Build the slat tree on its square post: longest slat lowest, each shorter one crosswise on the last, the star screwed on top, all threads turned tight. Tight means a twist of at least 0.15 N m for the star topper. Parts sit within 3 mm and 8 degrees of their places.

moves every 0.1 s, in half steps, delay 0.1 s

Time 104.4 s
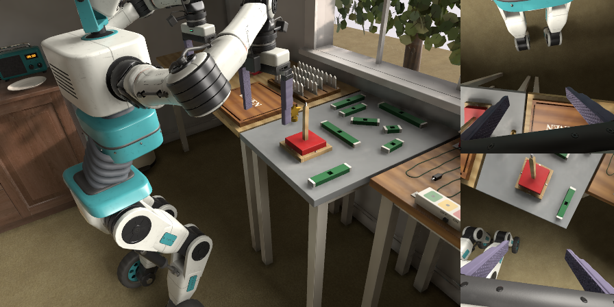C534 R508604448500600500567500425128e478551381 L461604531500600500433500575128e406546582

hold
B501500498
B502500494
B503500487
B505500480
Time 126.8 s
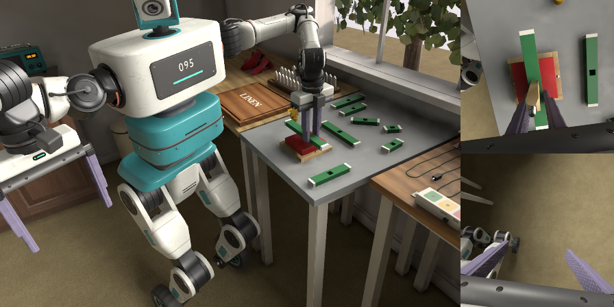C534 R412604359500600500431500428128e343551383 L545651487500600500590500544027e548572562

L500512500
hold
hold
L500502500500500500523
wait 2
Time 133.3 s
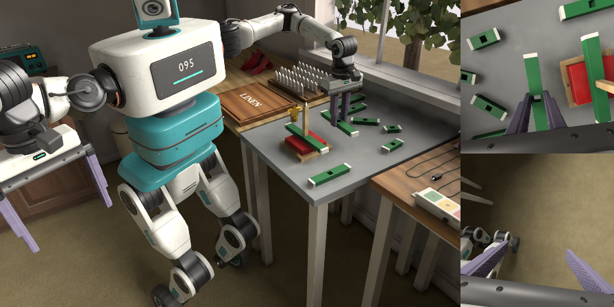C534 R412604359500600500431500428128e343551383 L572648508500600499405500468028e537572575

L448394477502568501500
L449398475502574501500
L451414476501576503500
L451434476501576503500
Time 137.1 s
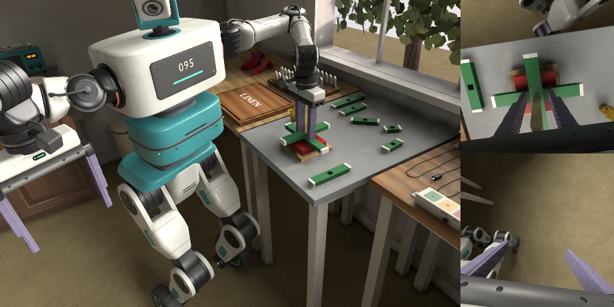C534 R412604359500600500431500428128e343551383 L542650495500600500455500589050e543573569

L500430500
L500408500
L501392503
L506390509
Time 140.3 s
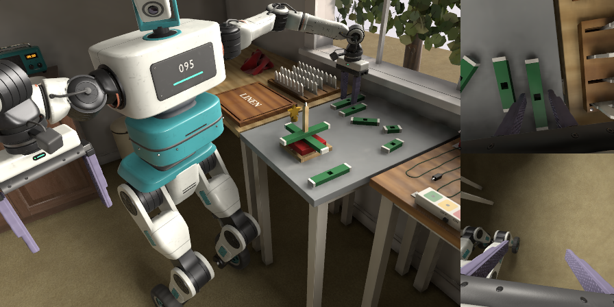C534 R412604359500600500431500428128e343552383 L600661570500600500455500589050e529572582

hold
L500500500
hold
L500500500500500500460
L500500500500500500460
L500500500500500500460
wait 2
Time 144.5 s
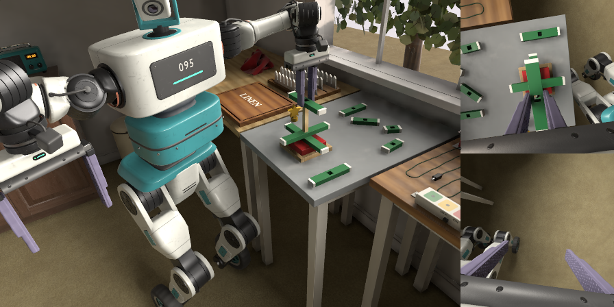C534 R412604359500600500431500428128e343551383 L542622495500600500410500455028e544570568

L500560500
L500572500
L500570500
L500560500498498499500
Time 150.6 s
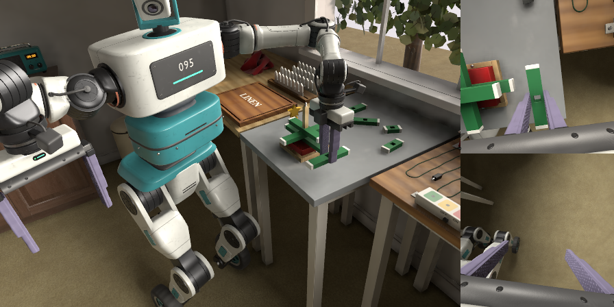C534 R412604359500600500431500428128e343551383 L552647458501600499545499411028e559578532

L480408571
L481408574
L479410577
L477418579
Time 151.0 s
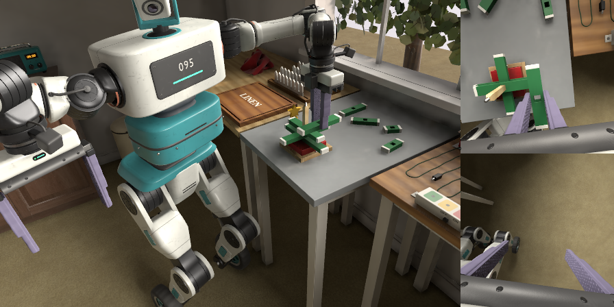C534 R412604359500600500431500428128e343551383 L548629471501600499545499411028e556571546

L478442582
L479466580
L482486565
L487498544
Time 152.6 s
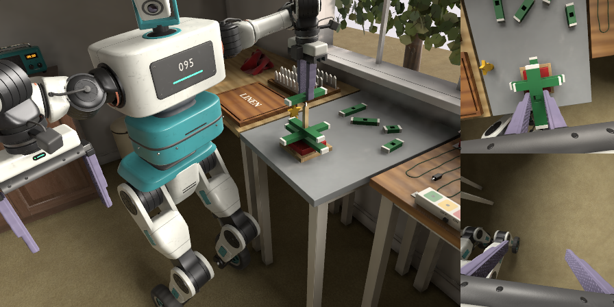C534 R412604359500600500431500428128e343551383 L542616494500600500545500411028e544569567

L500532500
L498532499
L500534500
L500540500
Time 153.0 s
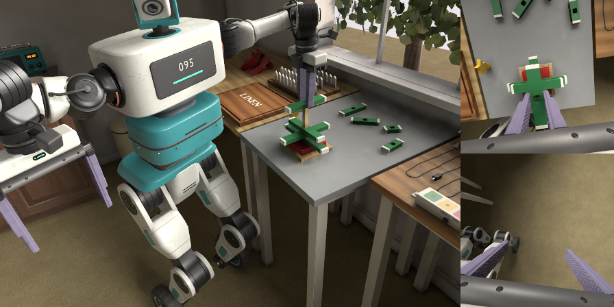C534 R412604359500600500431500428128e343551383 L542623494500600500545500411028e544570568

L500552500
L500560500
L500556500
L500548500
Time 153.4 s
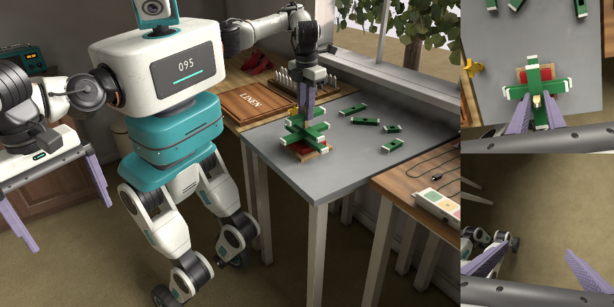C534 R412604359500600500431500428128e343551383 L542635494500600500545500411028e542571569

L500536500
L500524500
L500510500
L500502500
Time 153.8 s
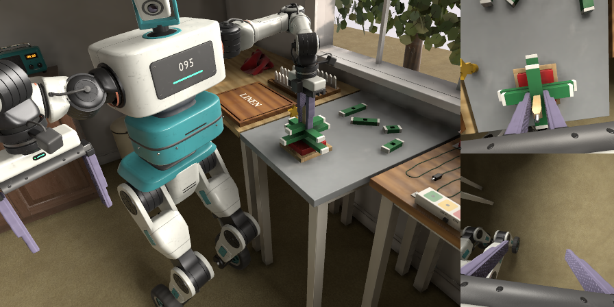C534 R412603359500600500431500428128e343551383 L542642494500600500545500411028e542572570

hold
hold
L500502500500500500523
hold
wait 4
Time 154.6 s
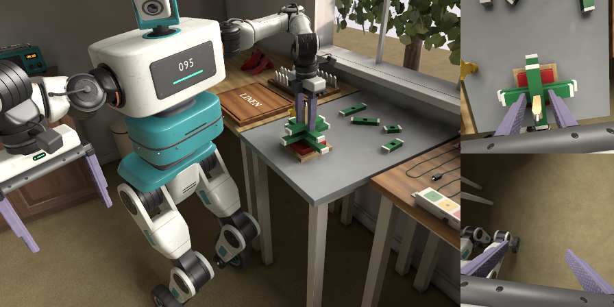C534 R412604359500600500431500428128e343551383 L542642494500600500545500411051e542572570

L500488500
L500466500
L500440500
L500414500
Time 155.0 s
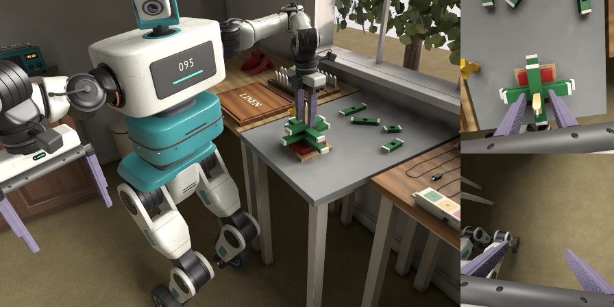C534 R412604359500600500431500428128e343551383 L542637495500600500545500411051e542572570

L512406511
L532414531
L552452555
L570504572e454506549
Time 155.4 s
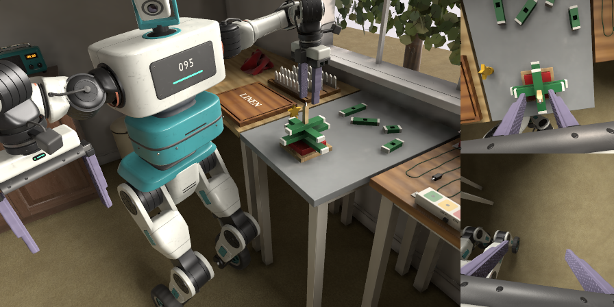C534 R412604359500600500431500428128e343551383 L547618499500600499545499411051e541570571

L578540580e447512549
Re499506497 L580552581e450510541
Re499492502 L580556581e459504532
L580558581501502498500e468500522
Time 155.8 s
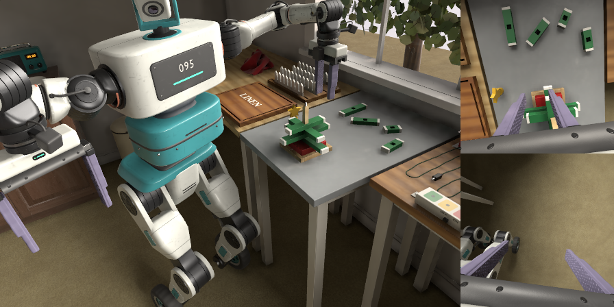C534 R412603359500600500431500428128e343552383 L563626516499600499545500411051e530572581

L582560583e480498515
L580558581e490498508
L580556581e499498502
L580556581e509500497
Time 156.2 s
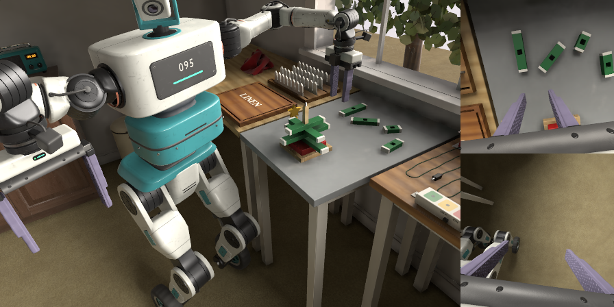C534 R412604359500600500431500428128e343551383 L581639533499600499545500410051e526571584

L576556576e515500489
L569556569e522500486
L553550553e522502486
L533542533e517502490
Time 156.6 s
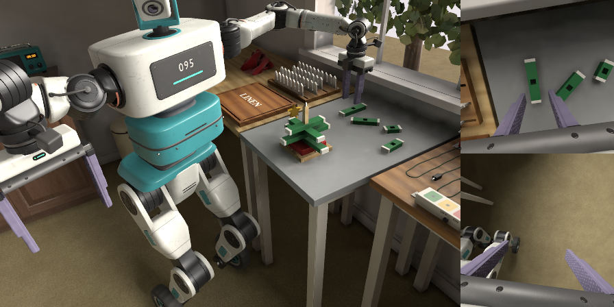C534 R412603359500600500431500428128e343551383 L596650549499600499545500411051e529571582

L519530515e509502494
hold
L502502501
hold
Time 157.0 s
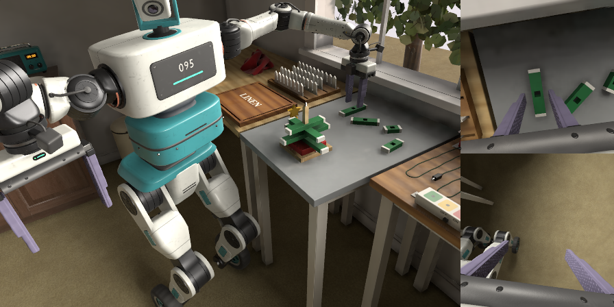C534 R412603359500600500431500428128e343551383 L599655552499600500545500410051e532572580

hold
L498516499
L498532499
L498536499
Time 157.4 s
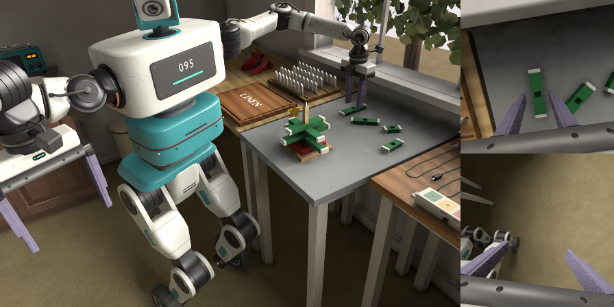C534 R412604359500600500431500428128e343551383 L599657552500600500545500410051e532572580

L500530500
L500516500
hold
L500500500
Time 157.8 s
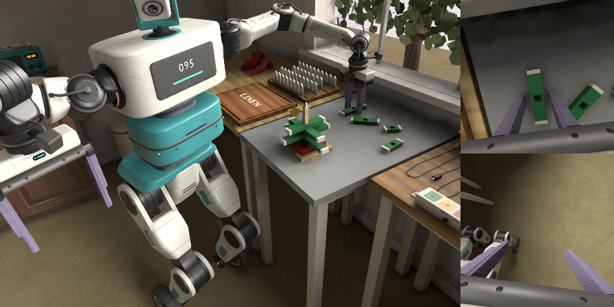C534 R412604359500600500431500428128e343551383 L599663552500600500545500410051e533572579

hold
L500500500500502500460
L500500500500502500460
L500500500500500500460
hold
L500500500500500500472
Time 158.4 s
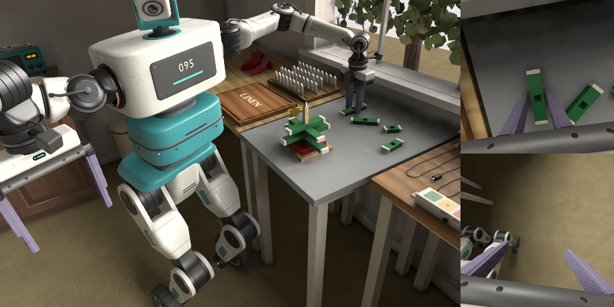C534 R412604359500600500431500428128e343551383 L599663552500600500544500410028e533572579

hold
L500496500
L498480499
L493460493500502500500
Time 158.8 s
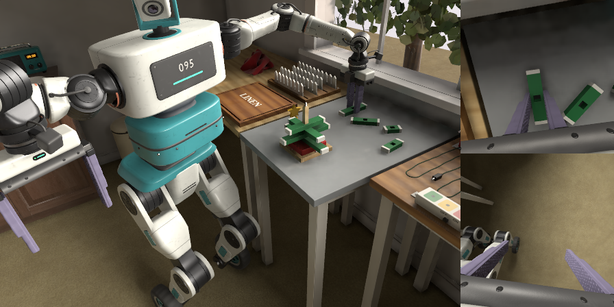C534 R412604359500600500431500428128e343551383 L599662552500600500544500410028e533572579

L478442475500512500500
L459432457500524500500
L441432440500540500500
L429438430499552502500e480502515
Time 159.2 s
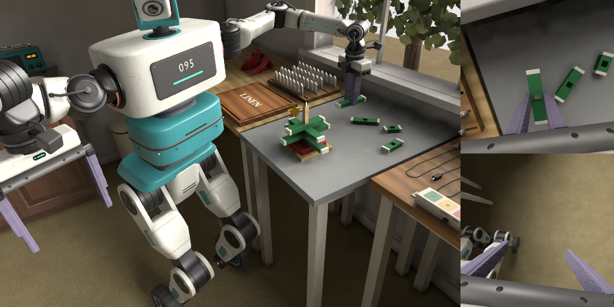C534 R412604359500600500431500428128e343551383 L593649545501600500532500405028e529571582

L424442424501560503500e489506509
L424444424501564503500e496506502
L424442424499568502500
L422442422498570503500
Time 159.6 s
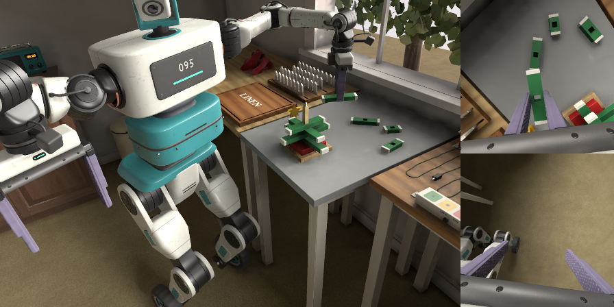C534 R412604359500600500431500428128e343551383 L576636529501600501487501401028e525572584

L423442421499570504500
L423444421501570503500
L423444421499568502500
L423446421499564502500
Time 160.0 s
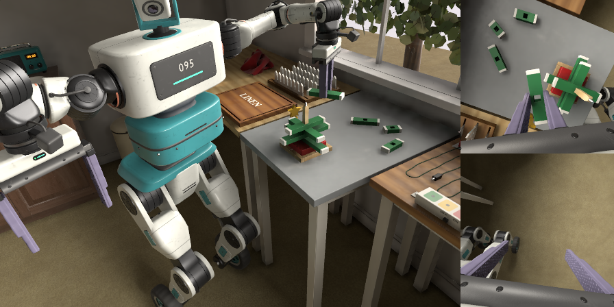C534 R412604359500600500431500428128e343551383 L560623513501600500439501421028e530571581

L427458426501556503500
L434474433499546504500
L449490448499532504500
L464500464499520502500
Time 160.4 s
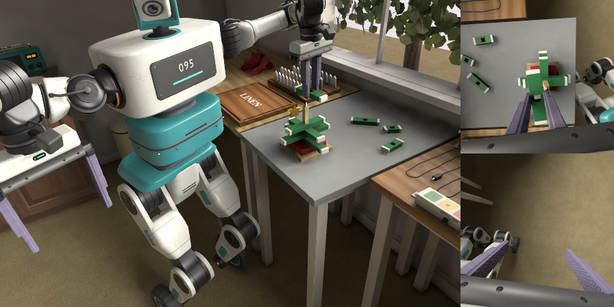C534 R412604359500600500431500428128e343551383 L545615498501600500414501450028e541570571

L482502480499510502500
hold
hold
hold
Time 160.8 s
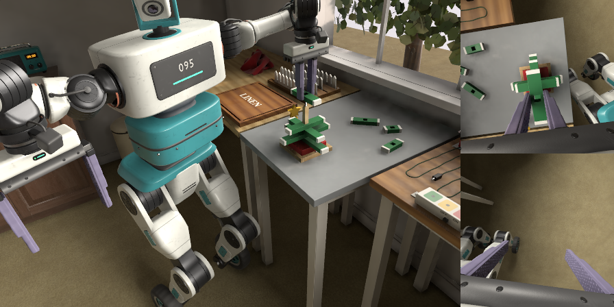C534 R412604359500600500431500428128e343551383 L542616494500600500411500455028e545569566

L502514501
L502528501
L502532501
L500532500
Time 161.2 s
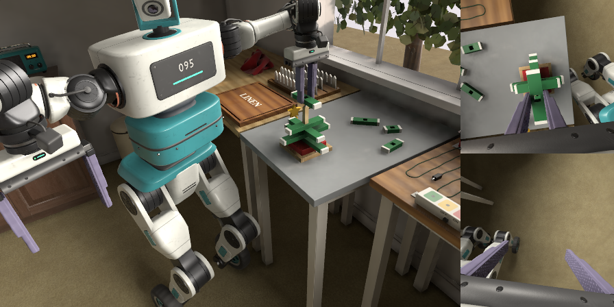C534 R412604359500600500431500428128e343551383 L542619495500600500411500455028e544570567

L500538500
L500548500
L500556500
L500558500
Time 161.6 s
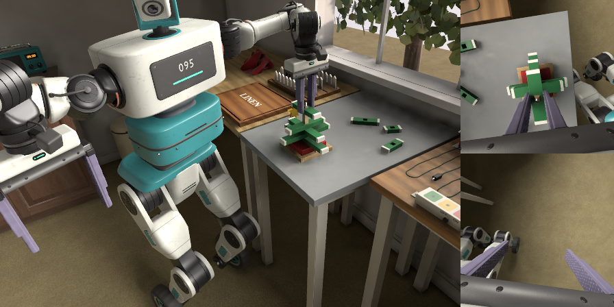C534 R412604359500600500431500428128e343551383 L542629495500600500411500455028e543571569

L500546500
L500530500
L500514500
hold
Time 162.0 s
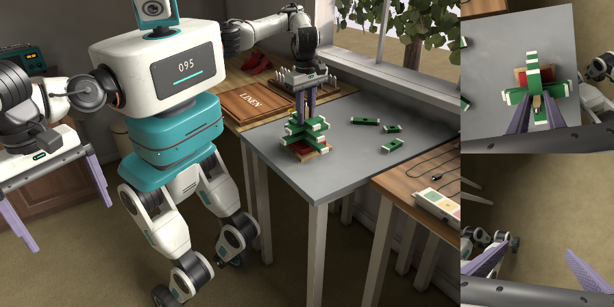C534 R412603359500600500431500428128e343551383 L542638495500600500411500455028e542572570

hold
L500502500500498500522
hold
hold
hold
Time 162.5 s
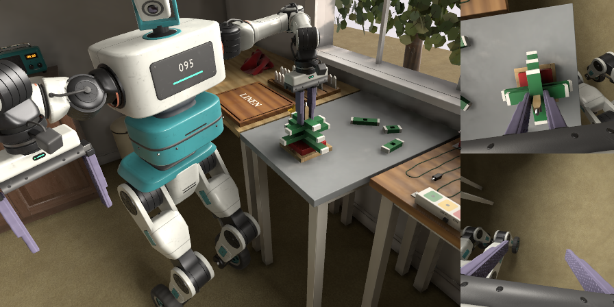C534 R412604359500600500431500428128e343551383 L542638495500600500411500455028e542572570

hold
hold
hold
hold
L500488500
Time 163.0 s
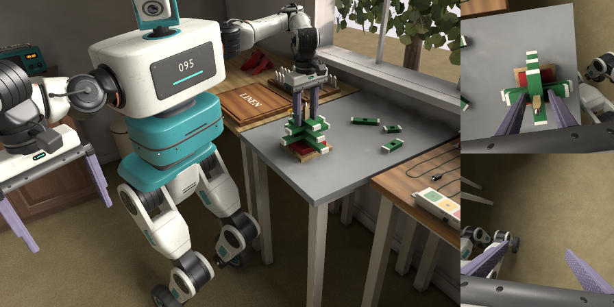C534 R412604359500600500431500428128e343551383 L542638495500600500411500455050e542572570

L500466500
L502440501
L504414501
L524412511500494500500
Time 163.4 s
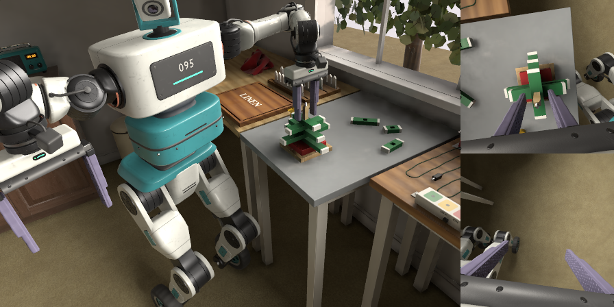C534 R412604359500600500431500428128e343551383 L542631495500600500411500455050e542572570

L558434532500484500500
L585474549502474501500
L598518555502466501500
L599550553500462500500
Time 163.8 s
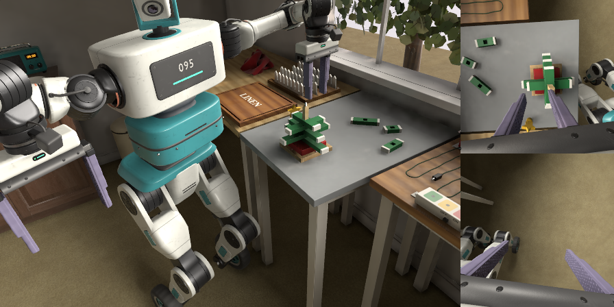C534 R412604359500600500431500428128e343551383 L553617501500600500417500445050e540570572

L595566553501462498500
L593570552501462498500
L594572550501460498500
L595574553502462497500
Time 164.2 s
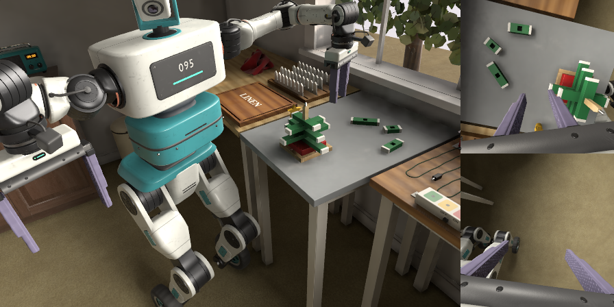C534 R412604359500600500431500428128e343551383 L574629512499600499435499424050e536570576

L594574550501464496500
L587572547499468497500
L577568543501476498500
L561560532502484497500
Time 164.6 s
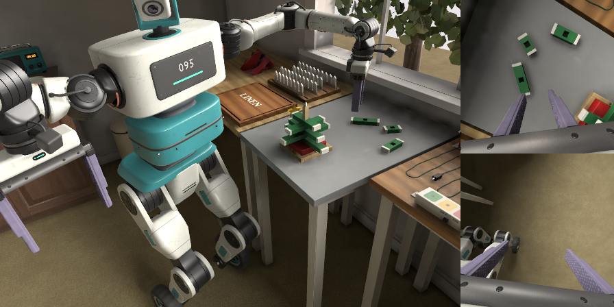C534 R412604359500600500431500428128e343551383 L594645522499600499458499409050e539572573

L538550519502490497500
L519532511
L507514505
L502504501
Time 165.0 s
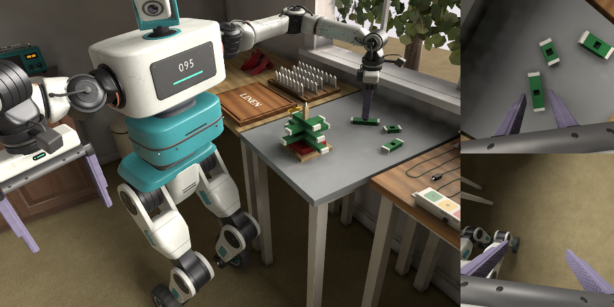C534 R412603359500600500431500428128e343551383 L602654527499600500466500406050e542574569

hold
hold
L500516500
L498532499
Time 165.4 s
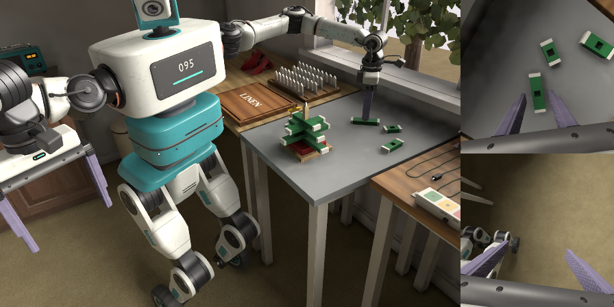C534 R412604359500600500431500428128e343551383 L603655527500600500466500406050e542574569

L498536499
L501530498
L501516498
L500504500
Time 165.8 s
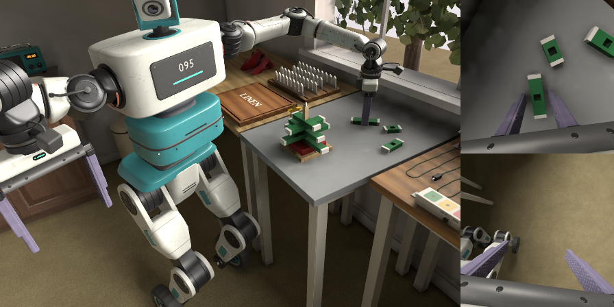C534 R412604359500600500431500428128e343551383 L603661527500600500466500406050e543575568

hold
hold
L500500500500498500460
L500500500500498500460
L500500500500500500460
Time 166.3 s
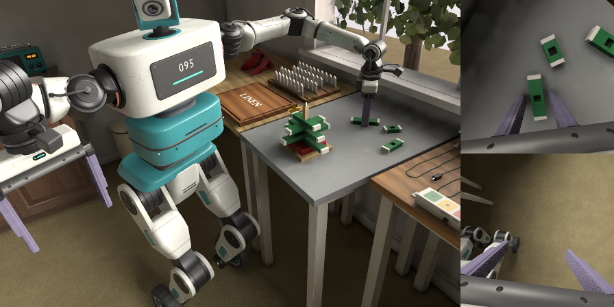C534 R412604359500600500431500428128e343551383 L603663527500600500467500406050e543575568

hold
L500500500500500500464
hold
L500498500
L498478499
